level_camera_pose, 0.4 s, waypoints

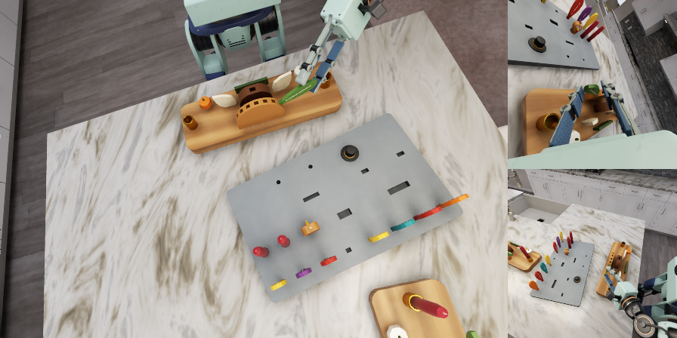R 34 566 402, -55 42 -72, -49 -86 -12, 42. Camera 700, -17 94 31, 98 17 0
R508641351445542428451414488042

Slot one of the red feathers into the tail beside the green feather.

R531630325474566429423442474042
